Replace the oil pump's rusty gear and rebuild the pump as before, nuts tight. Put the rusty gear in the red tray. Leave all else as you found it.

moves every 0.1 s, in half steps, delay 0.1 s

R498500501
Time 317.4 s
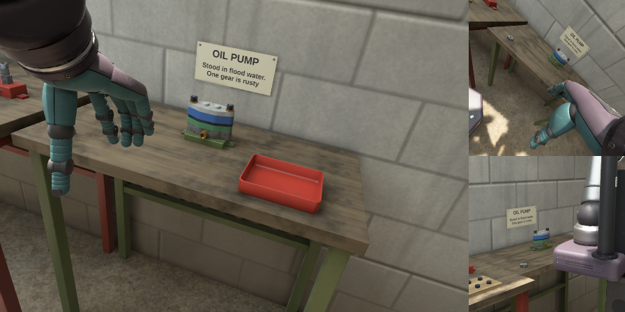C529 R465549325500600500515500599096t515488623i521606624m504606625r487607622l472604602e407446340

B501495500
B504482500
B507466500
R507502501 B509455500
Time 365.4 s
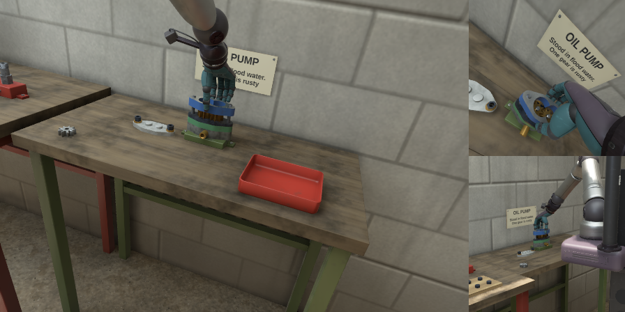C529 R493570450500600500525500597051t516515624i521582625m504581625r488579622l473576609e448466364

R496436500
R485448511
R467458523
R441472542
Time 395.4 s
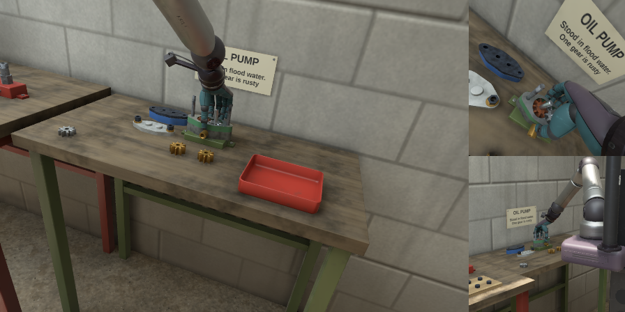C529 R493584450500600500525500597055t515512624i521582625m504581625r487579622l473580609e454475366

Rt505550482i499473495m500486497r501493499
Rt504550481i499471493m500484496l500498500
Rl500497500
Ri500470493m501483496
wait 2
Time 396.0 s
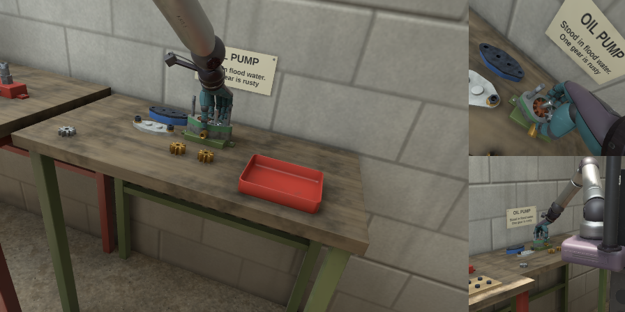C529 R493584450500600500525500597051t516515624i521582625m504581625r487579622l473577609e454475366

R499484498
R499468498
R499450498
R497436499
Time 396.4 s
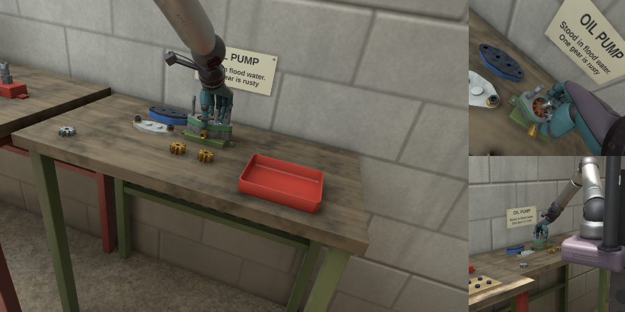C529 R493583450500600500525500597051t516515624i522581625m504581625r488579622l473577609e453474366

R497430499
R497428499
R499428498
R499428498
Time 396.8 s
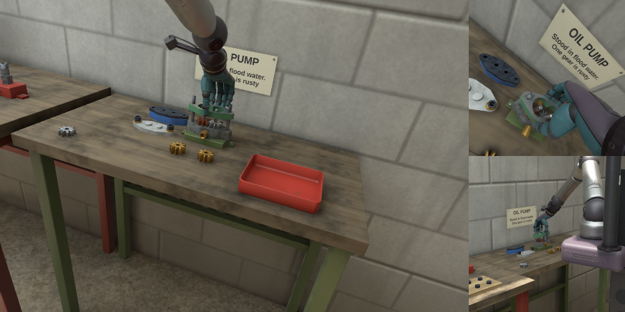C529 R493573450500600500525500597051t516515624i522581625m504581625r488579622l473577609e449468364

R499432498
R501436497
R517446493
R540458485
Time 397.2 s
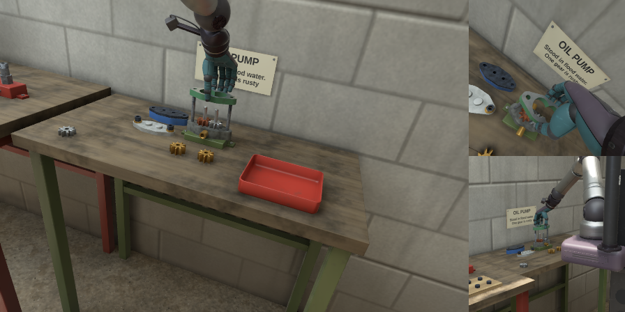C529 R493563450500600500526500597051t516515624i522581625m505581625r488579622l473577609e445463363

R575472474
R604486465
R623492458
R631498456
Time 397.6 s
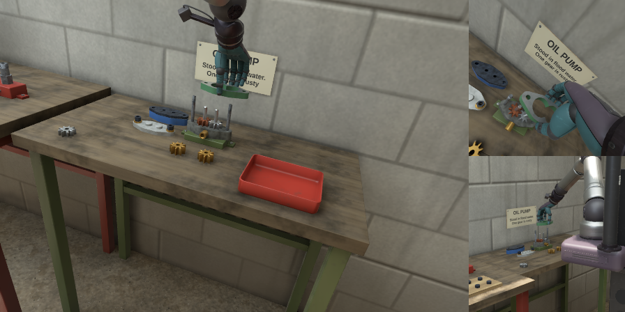C529 R503558447500600500525500597051t516515624i522581625m505581625r488579622l473577609e448464361

R631506456
R622520459
R592550467
R558578477
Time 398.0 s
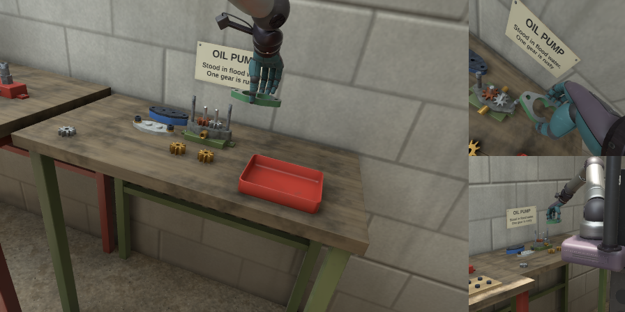C529 R524559440499600500525500597051t516515624i522581625m505581625r488579622l473577609e457476360

R527600487
R510608494
R501612497
R499608498
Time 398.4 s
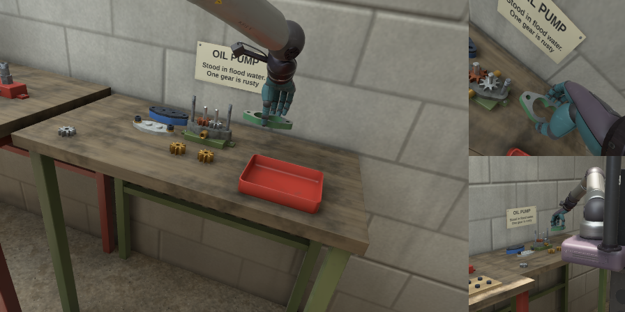C529 R532574437499600500525500597051t516515624i522581625m505581625r488579622l473577609e463488360

R497592499
R497574499
R497554499
R497538499
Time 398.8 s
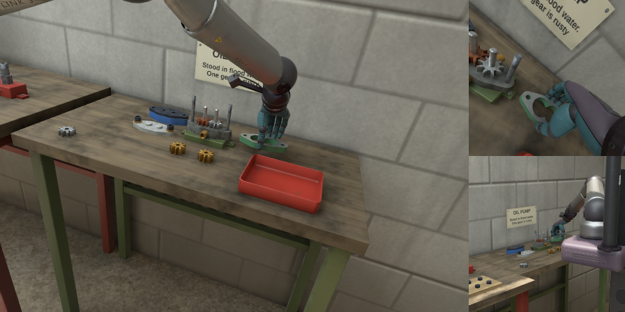C529 R532590437500600500525500597051t516515624i522581625m505581625r488579622l473577609e466498361

R498522497
hold
hold
hold
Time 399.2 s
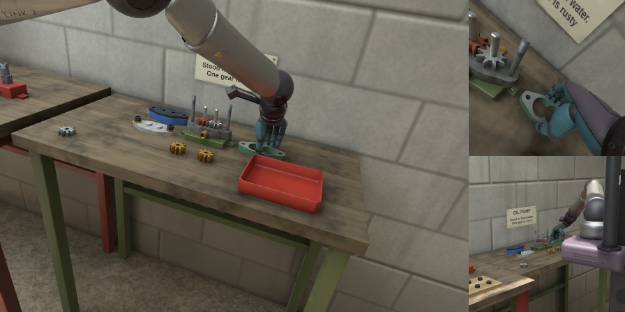C529 R532595437500600500525500597051t516515624i522581625m505581625r488579622l473577609e467501362

R497498499
R497498499
R497500499t501527494i499485498m500492499r500496500
Rt501500500i500500501m500499500r500499500
Rt500498500i500502500m500502500r500502500l500502500
Rt500496500i500504500m500504500r500504500l500505500
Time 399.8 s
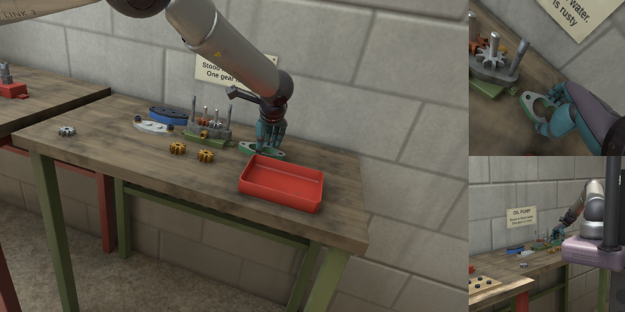C529 R532595437500600500525500597054t516513624i521583626m504582625r487580622l473577609e467501362

Rt499489499i500509500m500510500r500510500l500511500
Ri500508500r500507500l500510500
Rt499496500i500502500m500508500r500503500
Rt500502501i500496500m500505500
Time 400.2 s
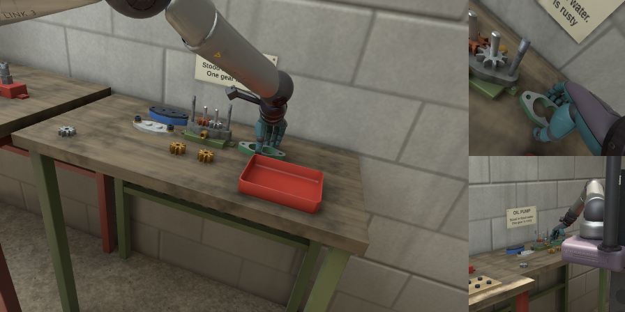C529 R532595437500600500525500597073t515503624i522591626m504590625r487588622l473588609e467502362

hold
Rt500503500m499502500
hold
hold
Rm500499500
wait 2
Rm500498500
hold
Ri499499499
Rm500499500
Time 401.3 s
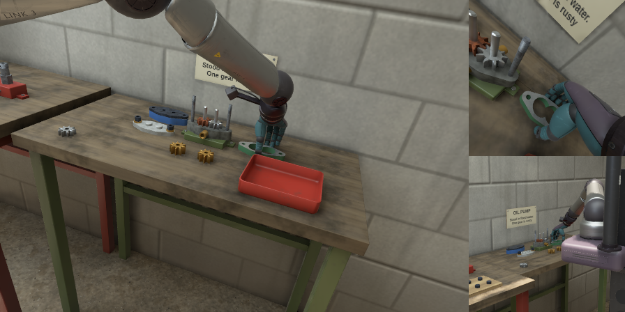C529 R532596437500600500525500597067t515507624i521586625m504592625r487587622l473589609e467502362

hold
R499486498m500499500
R499466498
R499434498m500498500
R497404499m500495500
R495380498500498500500
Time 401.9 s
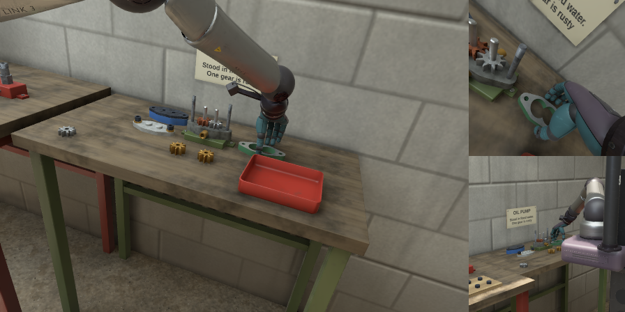C529 R532592437500600500526500597066t515507624i521586625m504591625r487587622l473589609e467499361

R491368500500496500500
R473372506500490500500
R446388514500482500500
R415416525500472500500
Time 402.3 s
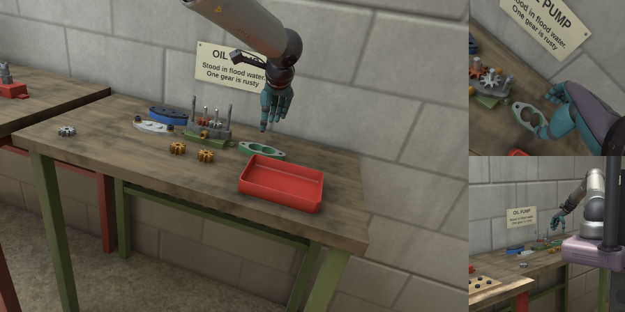C529 R531572438500600500524500597064t515507624i521586625m504586625r487587622l473589609e463487360

R391448531500464500500
R375474535500458500500
R367488537500454500500
R367498537500454500500
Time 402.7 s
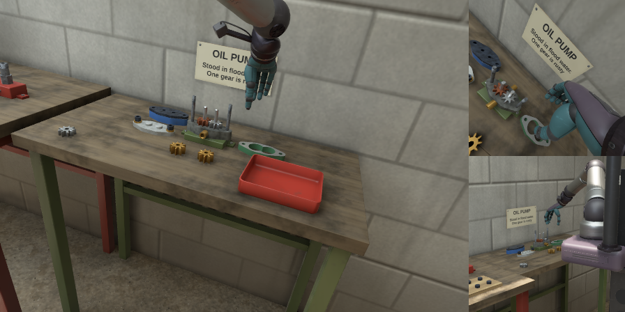C529 R516562442500600500506500600064t515507624i520586625m504586625r487587622l473589609e458477358

R367504537500454500500
R387526531501460502500
R417554524501472502500
R452582513501484502500
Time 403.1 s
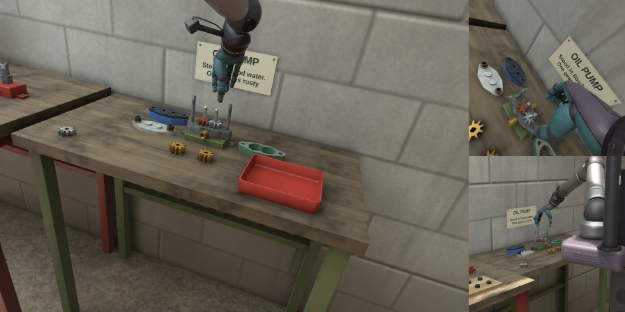C529 R496563449501600500481500598064t515507624i520586625m504586625r487587622l473589609e455473359

R475596505
R491592500
R495578498
R497554499
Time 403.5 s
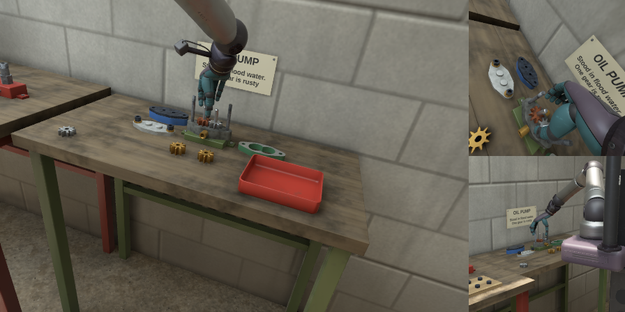C529 R490577451500600500474500597064t515507624i520586625m504586625r487587622l473589609e459480361

R499530498
hold
hold
hold
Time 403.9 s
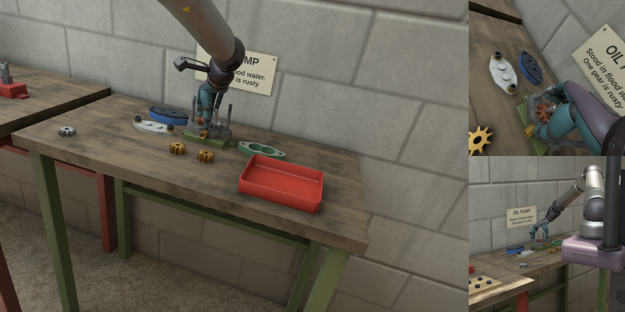C529 R490584451500600500474500597064t515507624i520586625m504586625r487587622l473589609e461484362

hold
Rt500505500i501494500m500495500r500496500l500496500
hold
Rt500505500i500494500m500495500r500496500l500496500
Rt500504500i500495500m500495500r500495500l500496500
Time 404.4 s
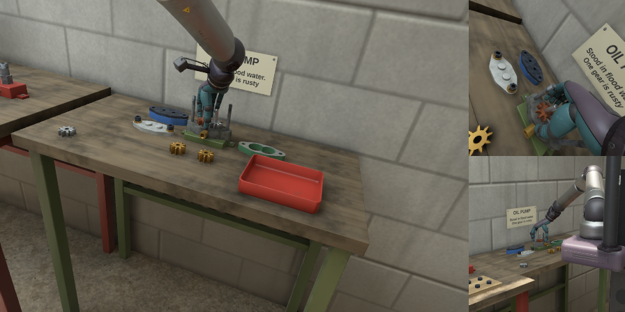C529 R490584451500600500474500597055t515511624i521581625m504582625r487584622l473585609e461484362

Rt500504500i500495500m500495500r500495500l500496500
Rt500504500i500496500m500495500r500495500l500496500
Rt500504500i500496500m500495500r500495500l500497500
Rt500504500i500496500m500495500r500494500l500496500
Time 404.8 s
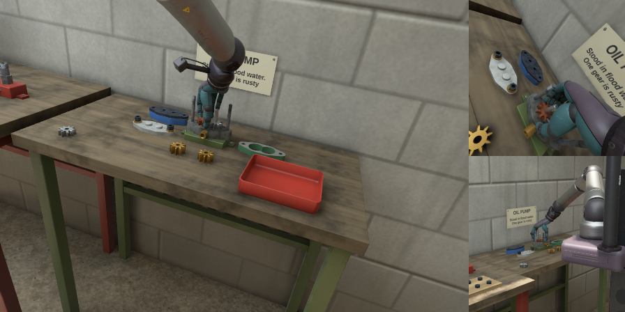C529 R490584451500600500474500597045t515516624i521575625m504576625r488578622l473580609e461484362

Rt500504500m500495500r500494500
Rt500504500i500496500m500495500r500494500l500496500
Rt500504500m500495500r500494500l500496500
Rt500504500i500497500m500495500r500494500l500496500
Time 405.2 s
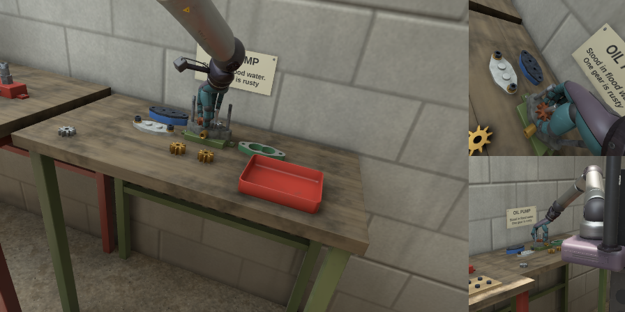C529 R490584451500600500474500597035t516520624i521571625m504570625r488571622l473576609e461484362

Rt499504500i500497500m500495500r500494500l500496500
Rt499504500i500497501m501500500r500494500l500496500
Rt499500500i500501501m500499500r500497500l500495500
Rt501508498i500498499m500497499l500494500
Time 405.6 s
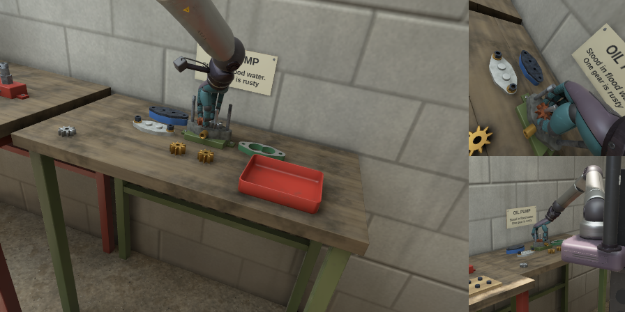C529 R490584451500600500474500597030t515523625i521568626m504568626r488564622l473570609e461484362

Rt502515496i500493498m500494498
Rt502521494i499490497m500493497
Rt501515496i500492498
Rt500512497m500493498r500499500l500498500
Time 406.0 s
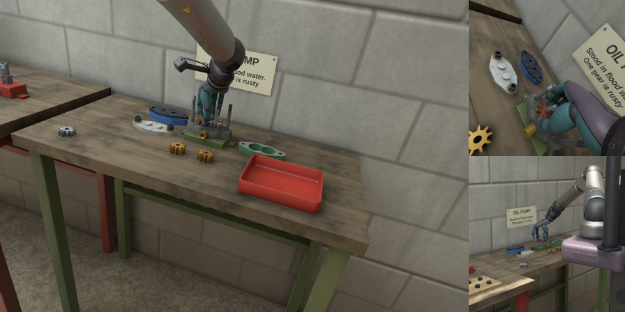C529 R490584451500600500474500597026t516527624i521568625m504567625r488563622l473565610e461484362

hold
hold
R497482499
R497464499
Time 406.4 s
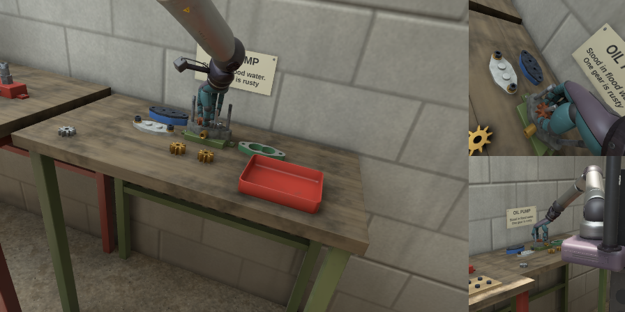C529 R490584451500600500474500597026t516526624i521568625m504567625r488562622l472563609e461484362

R497438499
R499422498
R498414497t501514497
R500416496t501516496i500491498
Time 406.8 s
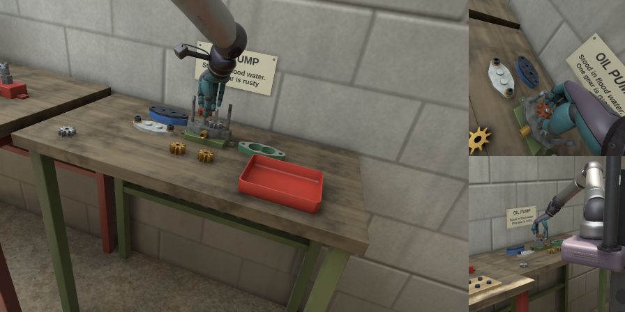C529 R490575451500600500475500597026t516526624i521568625m504567625r488562622l472563609e459480361

R507422487500508500500t501518495i499490497m500492497
R517432477498516501500t501519494i499489497
R531452462500530500500t501519495
R542472449500540500500
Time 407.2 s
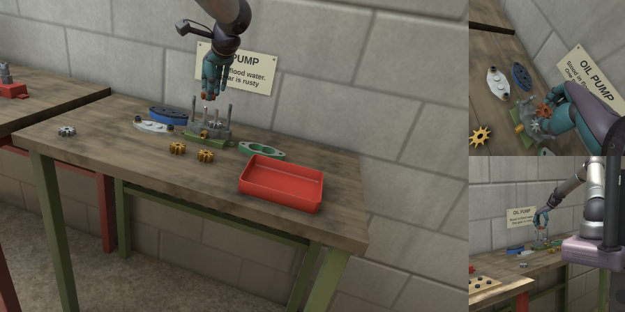C529 R492563449500600500479500598026t516527624i520567625m504567625r488562622l472563609e455473359

R549488440500546500500
R552494437500548500500
R553496436500550500500
R553496436499550498500
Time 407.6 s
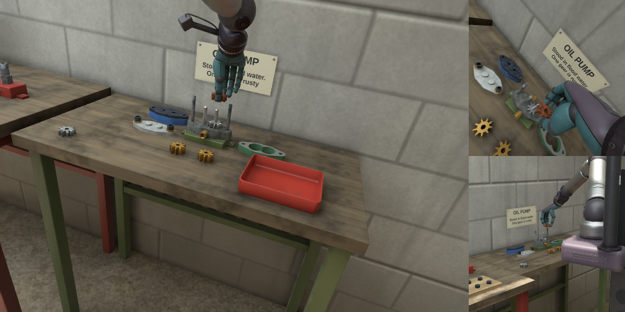C529 R499561440500600500504500600025t516527624i520567625m504567625r488562622l472563609e452467354

R553498436499550498500
R553498436499550498500
R553498436500550500500
R557498434500550500500
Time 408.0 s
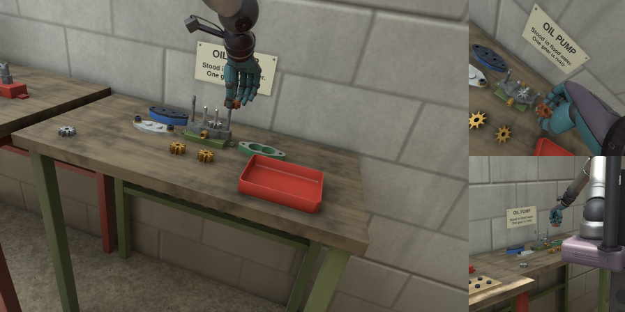C529 R508561430500600500532500595025t516527624i520567625m504567625r488562622l472563609e449462351

R560508427500550500500
R568518421499550498500
R573536413499544498500
R576552410500536500500
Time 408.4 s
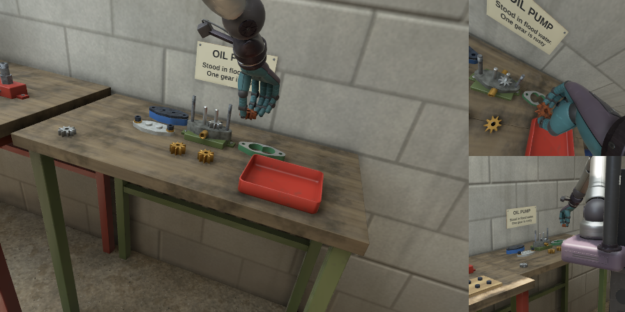C529 R518563418500600500556500583025t516527624i520567625m504567625r488562622l472563609e447460351

R576568410500526500500t500518494
R573576413500516500500
R562572426
R547560444
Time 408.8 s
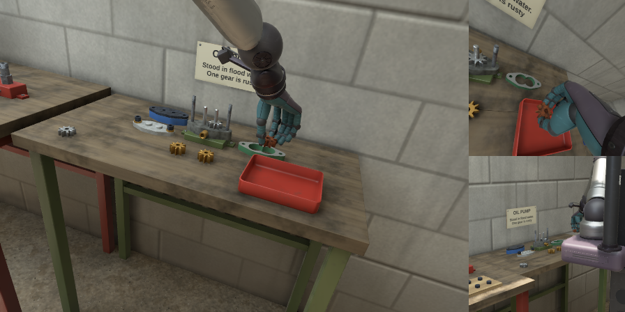C529 R531574404499600500568501574025t515527624i520567625m504567625r488562622l472563609e453466347

R526538465
hold
hold
R501500497
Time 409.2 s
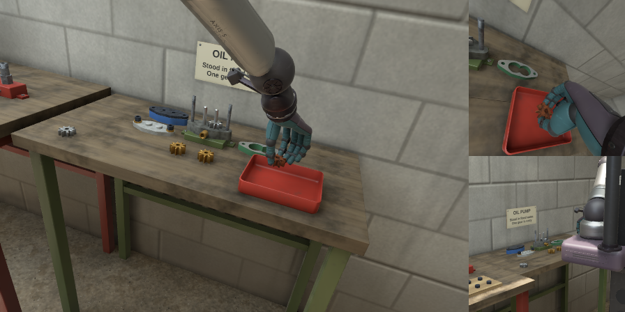C529 R535580398499600500568501573025t515527624i520567625m504567625r488562622l472563609e459473343

hold
hold
R482504505
R467512511
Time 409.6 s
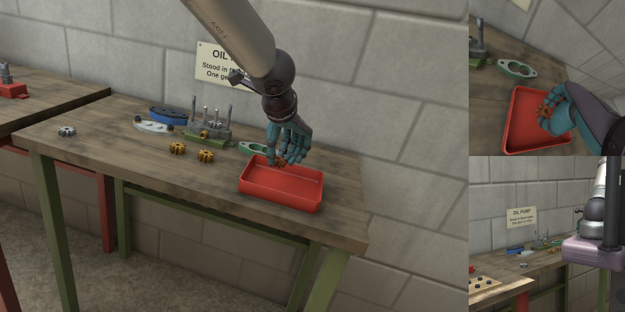C529 R536580398500600500568500573025t515527624i520567625m504567625r488562622l472563609e459473343

R451528516
R446542519
R458552514
R474552507
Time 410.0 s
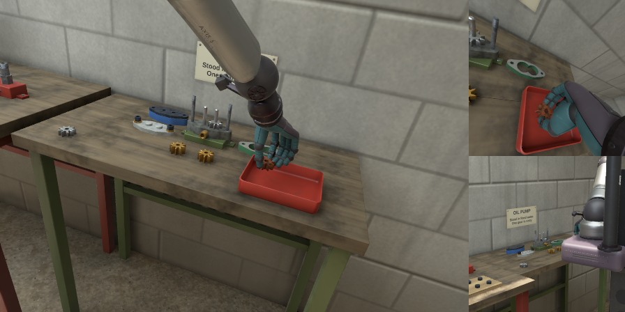C529 R529585401500600500568500573025t515527624i520567625m504567625r488562622l472563609e459473343

R489546501
R495538498
R497524499
hold
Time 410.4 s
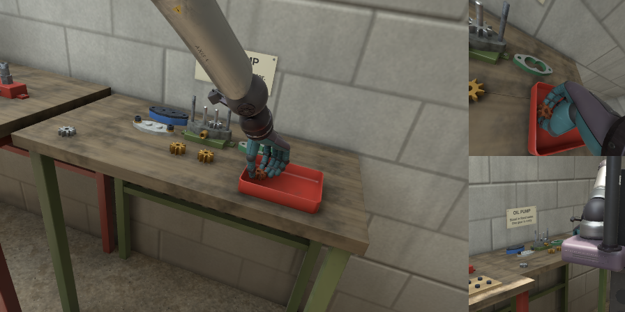C529 R527593402499600500568501573025t515527624i520567625m504567625r488562622l472563609e461477343

hold
hold
hold
R499500498t500509498i501495499m500496499
Rt500499500i500499500m500499500
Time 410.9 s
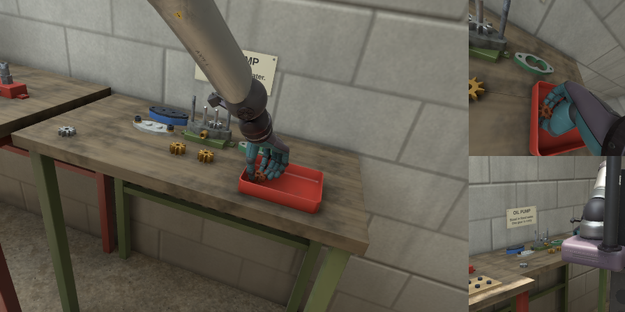C529 R527594402500600500568500573025t515527624i520567625m504567625r488562622l472563609e462478343

Rt500498500i500502500m500502500r500502500l500502500
R497494499t500497500i499504500m500504500r500505500l500505500
R497476499t500491500i500512500m500513500r500515500l501513500
R497450499t500485500i500515500m500515500l500517500
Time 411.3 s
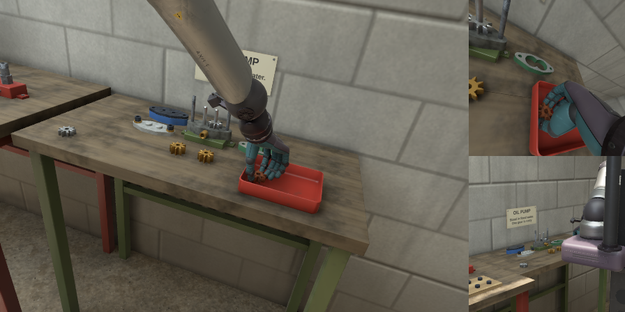C529 R527594402500600500568500573032t515523624i520571625m504570626r488566622l472567610e462478343

R491422500t500488500i501510500m500511499r500513500
R479408503500496500500t500494500r500508499l500509499
R446418510500490500500t500499500m500501500
R411442518500482500500t500501500
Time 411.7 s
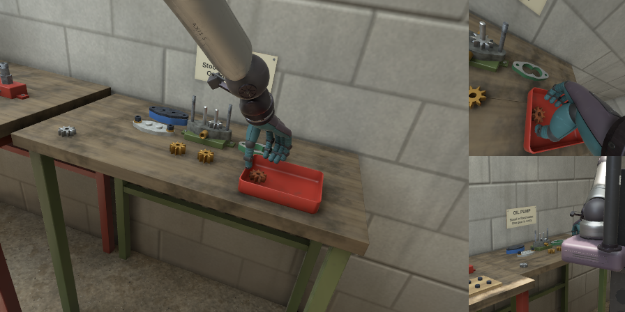C529 R525582402500600500567500574057t515510624i521583625m504583625r487581622l473583609e458471343

R383468524500476500500r500501500l500501500
R369486528500472500500
R364494530500470500500
R361498530500470500500
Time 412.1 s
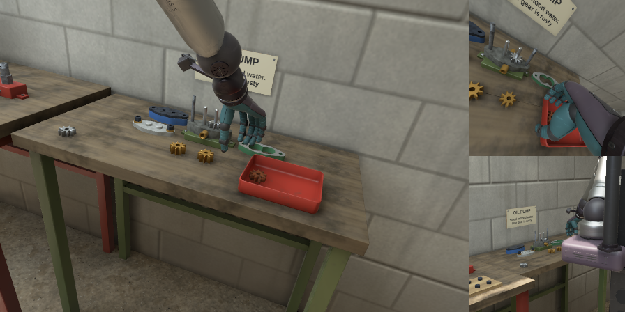C529 R508577406500600500557500582056t515511624i521583625m504583625r487583621l473585609e451462340

R359498531500470500500
R359498531500470500500
R359498531501470502500
R359498531501470502500
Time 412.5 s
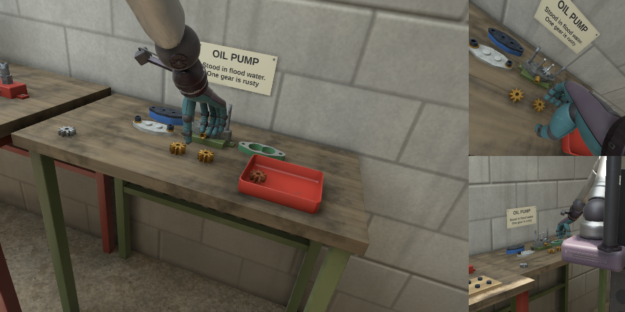C529 R486577412501600500543500590056t515511624i521583625m504583625r487583621l473585609e447458337

R361500530501472502500
R361498530500472500500
R361498530500472500500
R359498531500470500500
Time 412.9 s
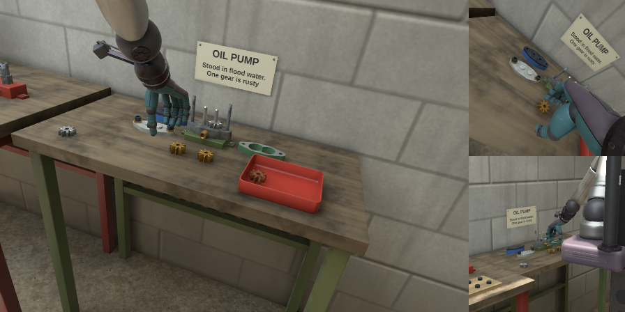C529 R464577417500600500528500596056t515511624i521583625m504583625r487583621l473585609e444456338

R359500531500470500500
R361500530500470500500
R361500530501470502500
R361498530501470502500e481494547
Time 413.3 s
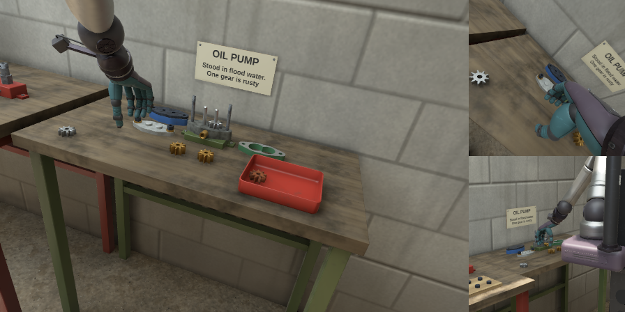C529 R441577423501600500512500599056t515511624i521583625m504583625r487583621l473585609e441453343

R361498530500472500500e477494554
R361498530500472500500e472494561
R363500529500472500500e468496566
R369502528500472500500
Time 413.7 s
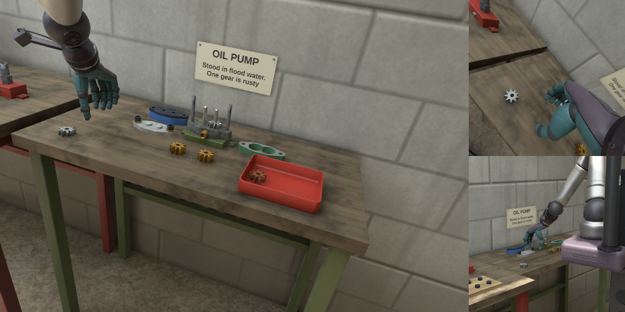C529 R419577428500600500496500600056t515511624i521583625m504583625r487583621l473585609e438452352

R393516521500476500500
R425528514500484500500
R460526506
R482516501501496502500
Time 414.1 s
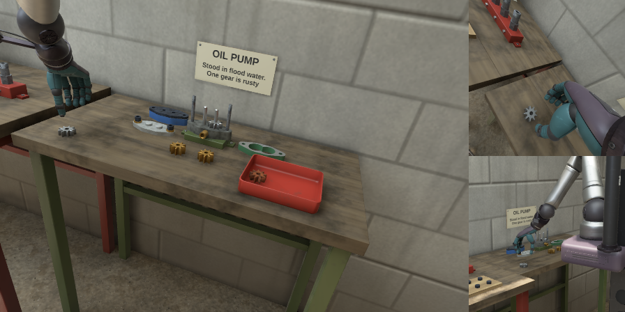C529 R403580432501600500484500599056t515511624i521583625m504583625r487583621l473585609e434453363

hold
hold
hold
hold
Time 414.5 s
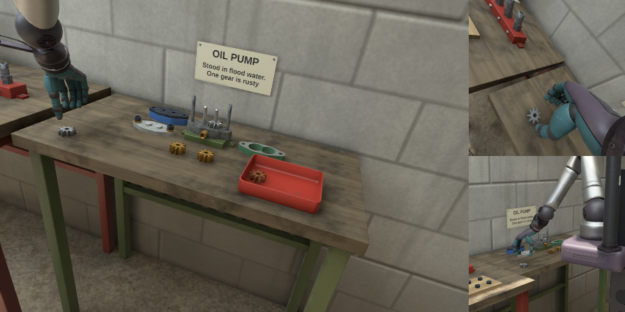C529 R402581432500600500483500599056t515511624i521583625m504583625r487583621l473585609e435455365

hold
hold
R502500499
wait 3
R501518497
R500538496500498500500
R500554496
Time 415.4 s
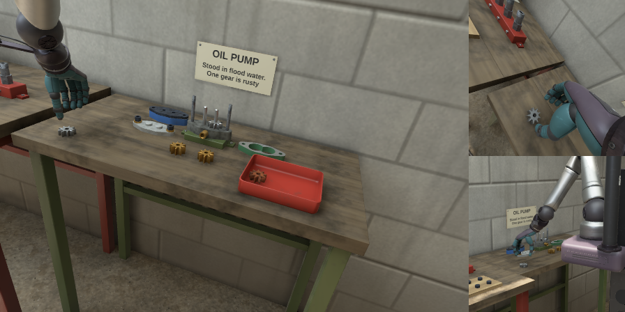C529 R402582432500600500483500599056t515511624i521583625m504583625r487583621l473585609e436456366

R500560496
R501556497
R501548497
R499532498
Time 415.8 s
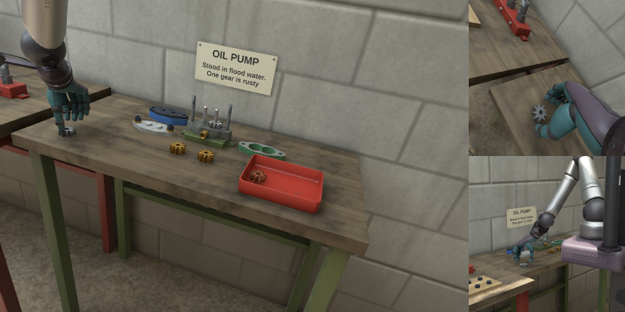C529 R402591432500600500482500598056t515511624i521583625m504583625r487583621l473585609e443465371

hold
hold
hold
hold
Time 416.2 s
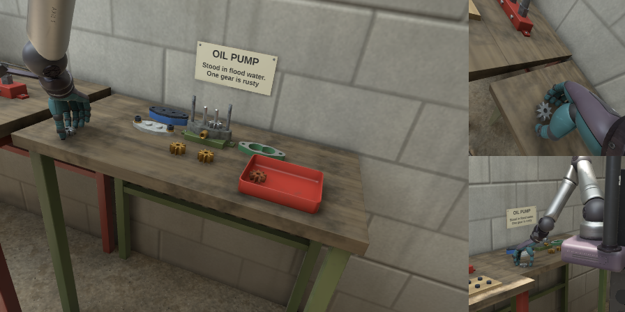C529 R402595432500600500482500598056t515511624i521583625m504583625r487583621l473585609e445469373

Rt500506500i500495500m500495500r500495500l500494500
hold
Ri500495500m500495500r500495500l500495500
Rt500504500i500495500m500495500r500495500l500495500
Rt500504500i500495500m500495500r500495500l500495500
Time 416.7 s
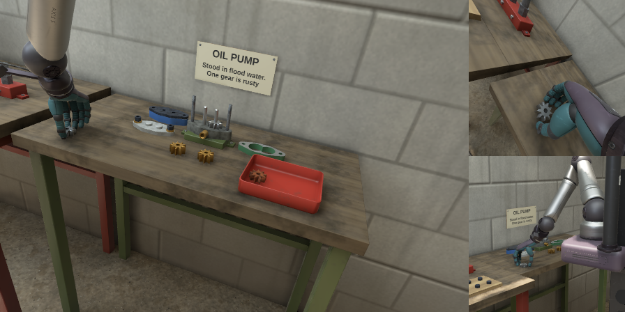C529 R402595432500600500482500598047t515516624i521578625m504578625r487578621l473579609e445469373

Ri500496500m500495500r500495500l500495500
Rt500503500i500496500m500495500r500495500l500495500
Rt500503500i500496500m500495500r500495500l500495500
Rt500503500i500496500m500495500r500495500l500495500
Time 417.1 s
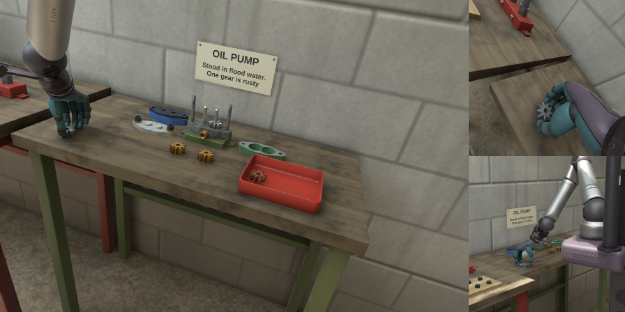C529 R402595432500600500482500598037t515520624i521572625m504572625r488572621l472573609e445469373

Rt500503500i500496500m500495500r500495500l500495500
Rt500503500i500496500m500495500r500495500l500495500
Rt500501500i500496500m500500499r500495500l500495500
Ri500501500m500499499l500497500
